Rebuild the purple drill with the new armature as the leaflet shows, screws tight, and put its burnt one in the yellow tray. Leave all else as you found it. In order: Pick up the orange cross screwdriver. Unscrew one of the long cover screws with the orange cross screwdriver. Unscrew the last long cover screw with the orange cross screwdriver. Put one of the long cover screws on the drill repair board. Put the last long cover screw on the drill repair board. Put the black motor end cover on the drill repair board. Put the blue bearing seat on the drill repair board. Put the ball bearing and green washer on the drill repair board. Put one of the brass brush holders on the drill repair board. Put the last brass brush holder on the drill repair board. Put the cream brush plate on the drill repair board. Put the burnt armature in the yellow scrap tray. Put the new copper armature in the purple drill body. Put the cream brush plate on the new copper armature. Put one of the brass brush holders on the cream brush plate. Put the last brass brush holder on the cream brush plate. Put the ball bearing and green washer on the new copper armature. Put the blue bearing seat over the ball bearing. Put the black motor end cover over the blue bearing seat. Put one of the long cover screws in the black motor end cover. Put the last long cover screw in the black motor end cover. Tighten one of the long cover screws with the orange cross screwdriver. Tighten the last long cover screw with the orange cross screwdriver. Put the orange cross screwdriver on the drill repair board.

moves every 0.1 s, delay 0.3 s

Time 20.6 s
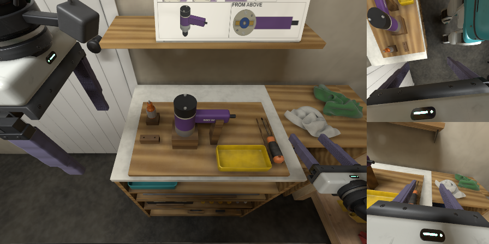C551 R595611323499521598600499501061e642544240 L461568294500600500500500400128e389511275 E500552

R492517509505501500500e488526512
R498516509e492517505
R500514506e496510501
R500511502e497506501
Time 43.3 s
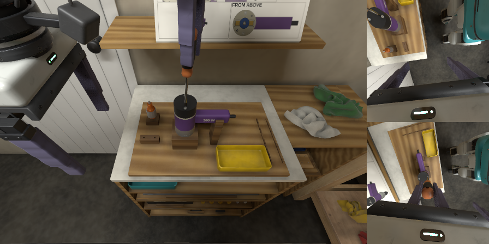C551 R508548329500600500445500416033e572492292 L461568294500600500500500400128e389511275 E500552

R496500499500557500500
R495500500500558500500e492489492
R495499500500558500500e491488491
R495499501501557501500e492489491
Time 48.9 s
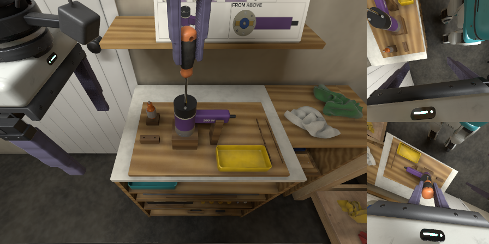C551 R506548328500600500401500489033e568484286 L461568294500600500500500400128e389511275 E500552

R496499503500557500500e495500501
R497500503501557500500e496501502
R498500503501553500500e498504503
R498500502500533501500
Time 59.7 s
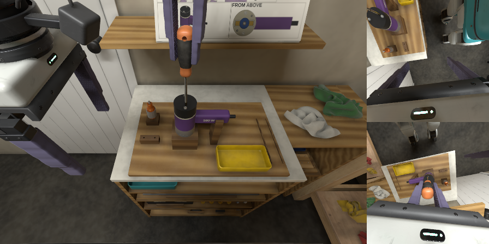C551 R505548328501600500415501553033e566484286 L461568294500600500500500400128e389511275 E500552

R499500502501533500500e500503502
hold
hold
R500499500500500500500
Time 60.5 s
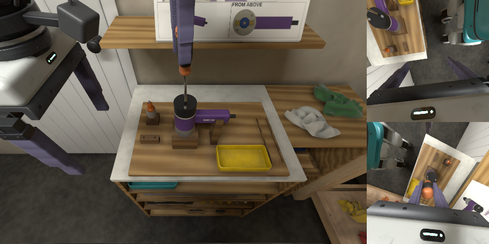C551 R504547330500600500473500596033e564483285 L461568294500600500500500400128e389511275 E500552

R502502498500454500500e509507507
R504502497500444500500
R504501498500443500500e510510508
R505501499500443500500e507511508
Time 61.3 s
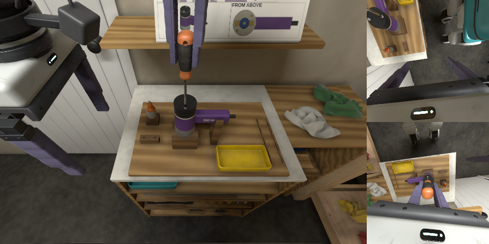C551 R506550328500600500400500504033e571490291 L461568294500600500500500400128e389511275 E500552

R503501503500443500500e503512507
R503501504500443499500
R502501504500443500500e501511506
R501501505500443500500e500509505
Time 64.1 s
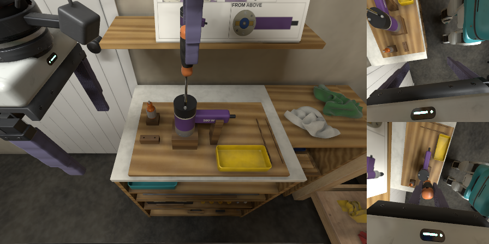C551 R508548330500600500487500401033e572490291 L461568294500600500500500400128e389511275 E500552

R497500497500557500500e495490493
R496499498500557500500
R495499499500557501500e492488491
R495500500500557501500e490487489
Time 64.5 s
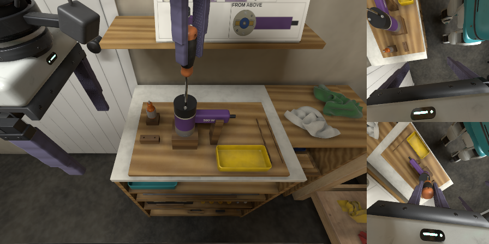C551 R507548328501600500415501448033e570486288 L461568294500600500500500400128e389511275 E500552

R496500500500558500500e492493494
R496500501500558500500e494498498
R496499503500557500500e495500500
R497500504500557500500e496502501
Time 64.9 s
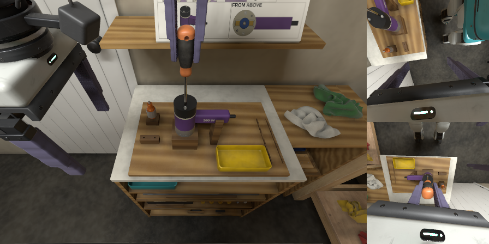C551 R505548328500600500406500533033e566482285 L461568294500600500500500400128e390511275 E500552

R498500503501553500500e499504504
R499500502501533500500
hold
hold
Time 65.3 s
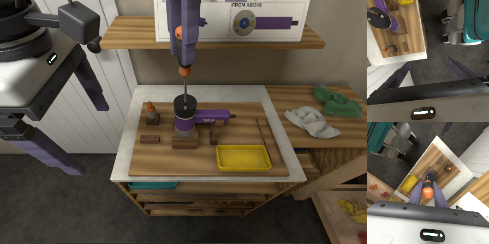C551 R504548329500600500464500593033e564483285 L461568294500600500500500400128e390511275 E500552

R500499500500500500500
R500500500
R500504500
R500507499500496500500
R501505498500476500500
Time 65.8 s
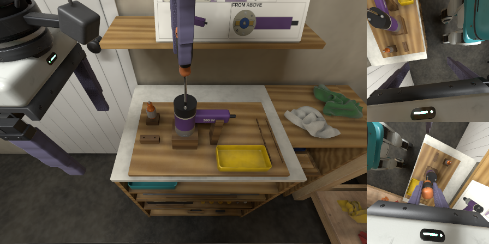C551 R504548330500600500473500596033e564483285 L461568294500600500500500400128e389511275 E500552

R502502497499454500500
R503501497500444500500e509510508
R504501497500443500500
R505501498500443500500e508510507
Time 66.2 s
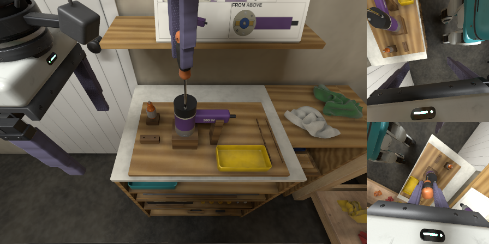C551 R504550329500600500440500580033e567486288 L461568294500600500500500400128e389511275 E500552

R505501500500443500500e507510507
R505501501500443499500e505511508
R504501501500443499500e505511507
R504501502500443499500e504511507
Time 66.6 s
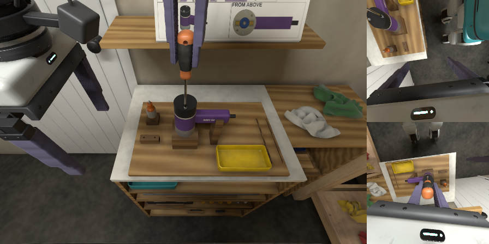C551 R506549328499600500400499504033e571490291 L461568294500600500500500400128e389511275 E500552

R504501503500442500500e503512507
R503501504500442500500e502512506
R502501504500443500500e500511506
R501501505500443500500e499510506
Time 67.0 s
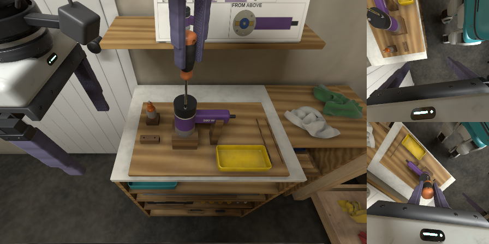C551 R508550329500600500434500425033e573495294 L461568294500600500500500400128e389511275 E500552

R500501505500443500500e498509505
R499501504501443500500e496509506
R498501504501443500500e496509505
R497501504500442500500e494508504
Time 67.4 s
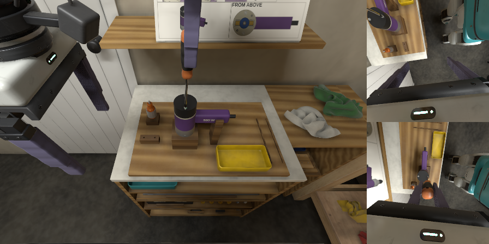C551 R508550331500600499516499401033e573500297 L461568294500600500500500400128e389511275 E500552

R496501503500442500500e494507504
R496501502501443500500e495499501
R496501501500443500500e496498499
R496501500500442500500e496502501
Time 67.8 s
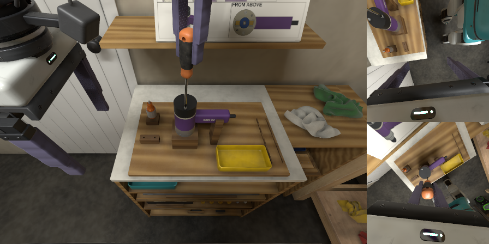C551 R507550332500600499587500451033e571504299 L461568294500600500500500400128e390511275 E500552

R496500499500446500500e495505503
R497496499500467500500
R499492500500493500500
R502493503500523500500e499485493
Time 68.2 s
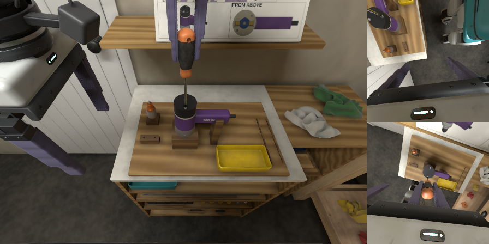C551 R505550332500600500594500534033e569504299 L461568294500600500500500400128e390511275 E500552

R504497505500547500500e501483492
R505498506501556500500e501489495
R504498505500557500500e501492496
R504499504500557500500e501492496
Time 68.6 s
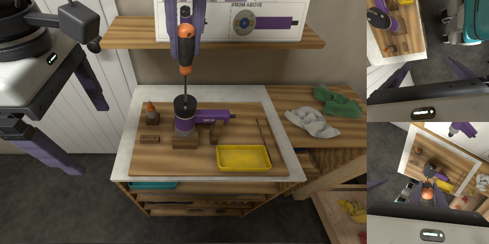C551 R506547334500600500600500507033e568500297 L461568294500600500500500400128e390511275 E500552

R504499502500557500500e501492496
R503499501500557499500e500493495
R502499502500557499500
R501500501500557500500e499492495
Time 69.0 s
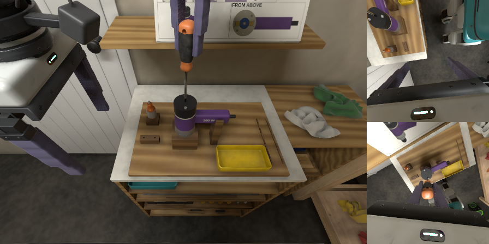C551 R508547335500600500569500427033e569496295 L461568294500600500500500400128e389511275 E500552

R501500501500558500500
R500499501500558500500e497491494
R498500501500557500500
R497500501500557500500e494491494
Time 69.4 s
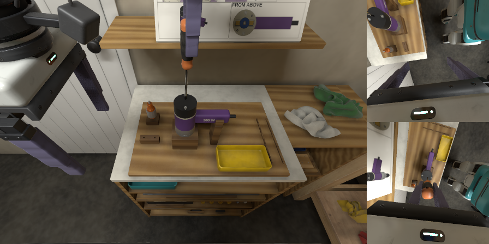C551 R508547336500600500486500401033e568493293 L461568294500600500500500400128e389511275 E500552

R496500502500557500500
R496500503500557500500
R496501504500557500500
R496501505500557500500
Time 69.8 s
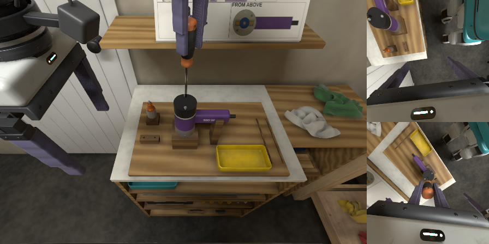C551 R507547337500600500415500448033e566489291 L461568294500600500500500400128e389511275 E500552

R496501506500558500500e488494495
R496501507501557500500e486494495
R496501508501557500500e490501500
R497501508500557500500e491504502
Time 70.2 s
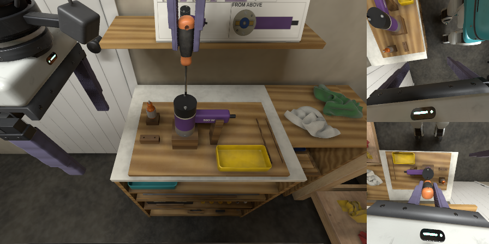C551 R505548339500600499406500533033e561488289 L461568294500600500500500400128e389511275 E500552

R498501508500553500500e491504503
R498500505501533500500
R499500502501511500500
hold
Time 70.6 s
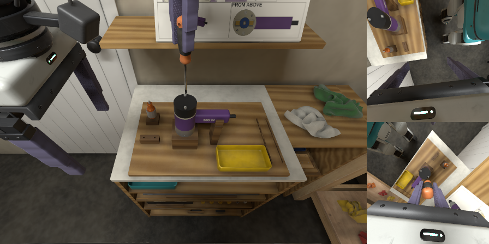C551 R504548342500600499464501593033e556489290 L461568294500600500500500400128e389511275 E500552

R500500500500500500500
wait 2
R500504500
R500508499500496500500
R501506498500476500500
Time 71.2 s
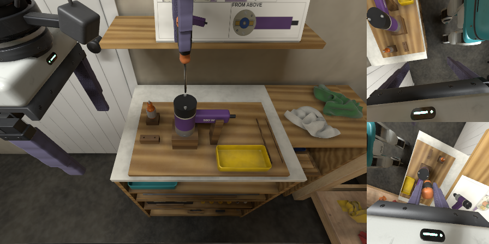C551 R504548343500600500473500596033e556489290 L461568294500600500500500400128e389511275 E500552

R502502497499454500500
R504502497499444500500e509505505
R504501497500443500500e509503503
R505501498500443500500e508506505
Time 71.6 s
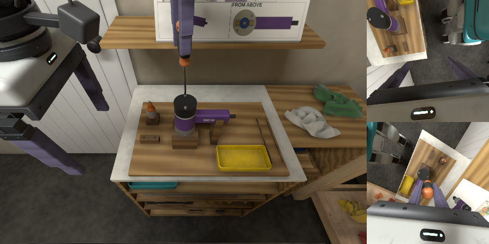C551 R504550342500600500449500586033e559491291 L461568294500600500500500400128e389511275 E500552

R505501499500443499500e507508506
R505501501499443500500e506507505
R505500501500442500500e504506505
R504500502500442499500e504509504
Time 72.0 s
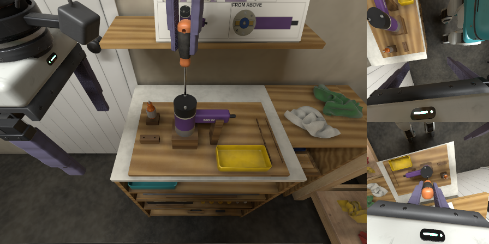C551 R505550341500600500401500515033e563493293 L461568294500600500500500400128e389511275 E500552

R504500503500443499500e502508504
R503500504500443500500e501507504
R503500504500443500500e500507504
R501500504501443500500e498507505
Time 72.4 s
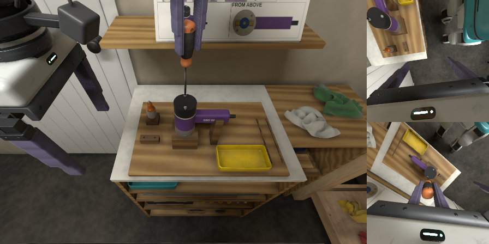C551 R507550342500600500426500433033e565497295 L461568294500600500500500400128e389511275 E500552

R500500504501442499500e497507504
R499500504501442499500e495506503
R499500504500443500500e494506503
R498500504500443500500e494506503
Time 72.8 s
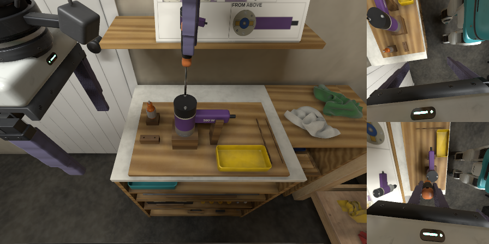C551 R508550344499600500505500400033e564500297 L461568294500600500500500400128e389511275 E500552

R497500503500442500500e494505502
R496500502500442500500
R496500501501443500500
R496500500500443500500e496503501
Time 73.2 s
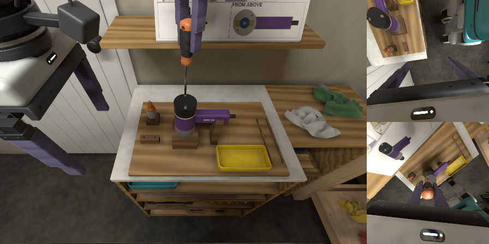C551 R507550345500600499581500441033e562503298 L461568294500600500500500400128e389511275 E500552

R496499500500447500500e495500500
R497495499500467500500
R500492499500493500500
R502494500501523500500
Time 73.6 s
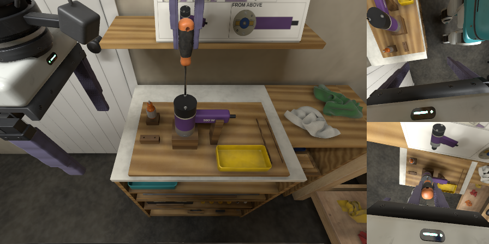C551 R505551346500600499597500525033e560505299 L461568294500600500500500400128e389511275 E500552

R504497501500546500500
R505499501500556500500e502495498
R504500500500557499500e504495496
R504500498500557499500e505495497
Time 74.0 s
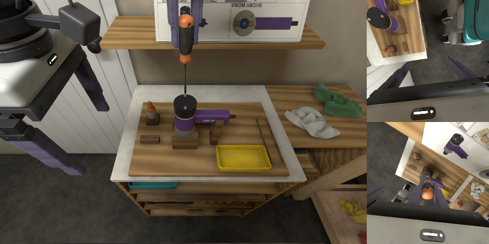C551 R505548346500600500598500518033e560504299 L461568294500600500500500400128e389511275 E500552

R503500497500557500500e506494498
R503499496500557500500
R503499496500557500500
R502500495500557500500e504493496
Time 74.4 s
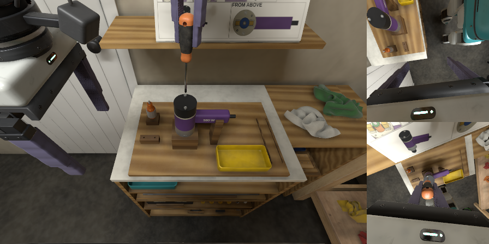C551 R507548345500600500576500435033e562501297 L461568294500600500500500400128e390511275 E500552

R500500495499558500500e502491495
R499499496500558500500e501492496
R498500496500557500500e501493496
R497500496500557500500e499493495
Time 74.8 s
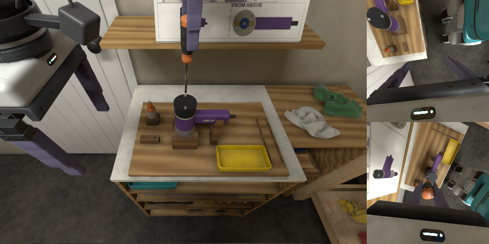C551 R508548343500600500498500400033e564498296 L461568294500600500500500400128e389511275 E500552

R497499496500557500500e497493496
R496500497500557500500e496493495
R496500499500558500500e495493495
R496499500500558500500e493493496
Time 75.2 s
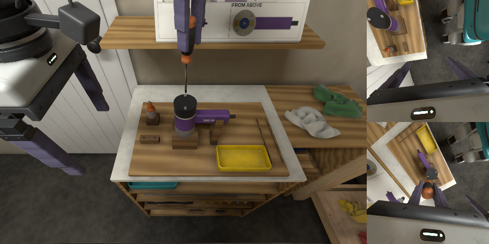C551 R507548342500600500421500438033e563495294 L461568294500600500500500400128e389511275 E500552

R495499500500557500500e493493495
R495500501500557501500e492494496
R496500503500557500500e492496495
R497500504500557500500e491496496
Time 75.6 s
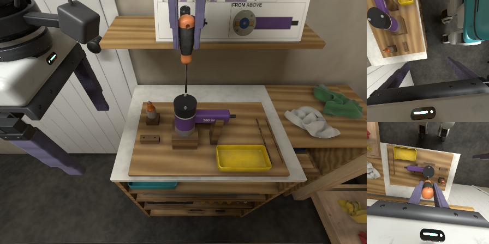C551 R505548341500600500403501523033e560492292 L461568294500600500500500400128e389511275 E500552

R497499504501554500500e492496496
R499499502501533500500e496497497
hold
R500500500500501500500
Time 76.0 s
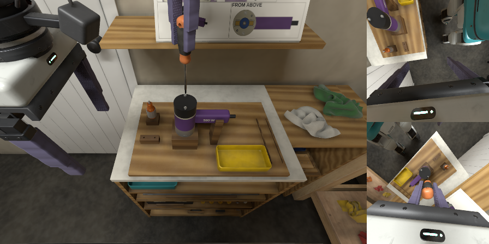C551 R504548342500600499455501589033e556490290 L461568294500600500500500400128e389511275 E500552

hold
R500501500
R500505500500500500500
R500509500500497500500
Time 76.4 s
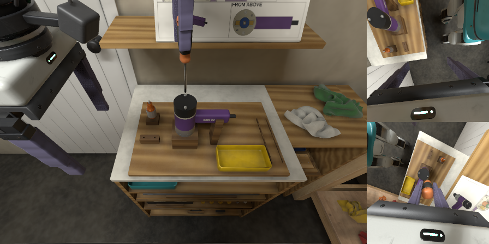C551 R504548343500600500473500596033e556489290 L461568294500600500500500400128e389511275 E500552

R501507499500476500500
R502502497500453500500e508504504
R504501497500444500500
R504501498499443500500e508506505
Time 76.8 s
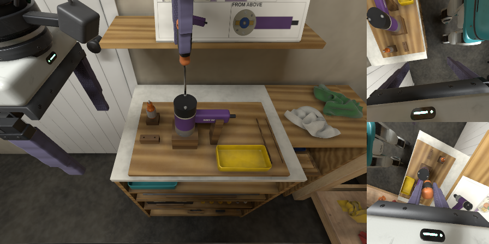C551 R503550343500600500466500594033e558490291 L461568294500600500500500400128e389511275 E500552

R504501499499443500500e507506505
R504501499500443499500e507506504
R505501500500443500500e507507505
R505501501500442500500e506508505
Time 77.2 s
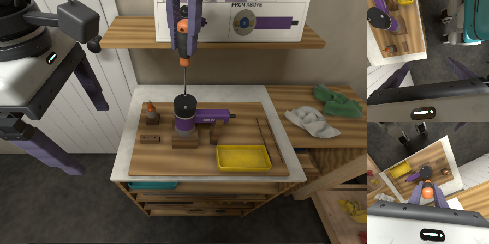C551 R505550341500600500407500537033e562493293 L461568294500600500500500400128e389511275 E500552

R504501502500442500500e504508505
R504501503500443500500e503508505
R503501504500443500500e501508505
R502501504500443500500e500508504
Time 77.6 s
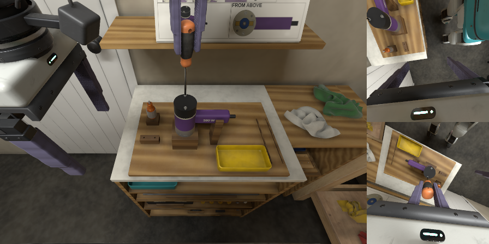C551 R507550341500600500413500451033e564496295 L461568294500600500500500400128e389511275 E500552

R501501504500443500500e498507504
R500501504501442500500e499506503
R499501504501442500500e496506504
R498501505500443500500e494507503
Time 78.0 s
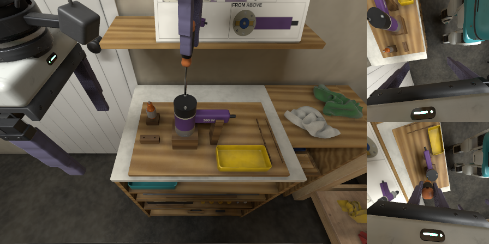C551 R508550343500600499483499401033e564499297 L461568294500600500500500400128e389511275 E500552

R497501504500443500500e494506503
R497501503500443500500e494506503
R496501502501442500500
R496501501500442500500
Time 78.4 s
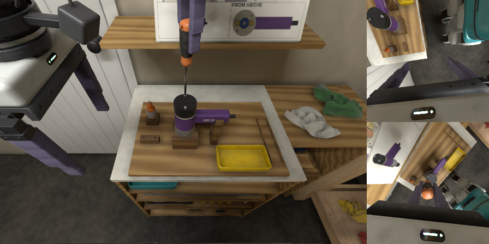C551 R507550345500600499566500425033e562502298 L461568294500600500500500400128e390511275 E500552

R496501501500443500500e495503501
R496500500500447500500e497500499
R498496499500467500500
R500492500500493500500
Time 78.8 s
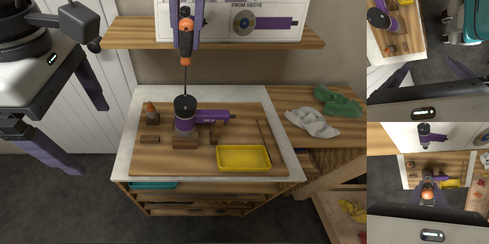C551 R506550346500600500600500504033e560504299 L461568294500600500500500400128e389511275 E500552

R502493501500523500500
R503497500500547500500
R504500500500556500500e505495498
R504500499500557499500e505494496
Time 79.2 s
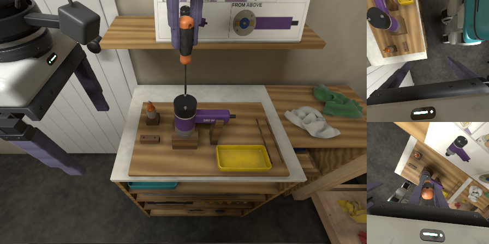C551 R505548346500600499593500536033e559504298 L461568294500600500500500400128e389511275 E500552

R504499498500557499500e505495497
R504499497500557500500e506495499
R503500497500557500500e506495498
R502500496500557500500
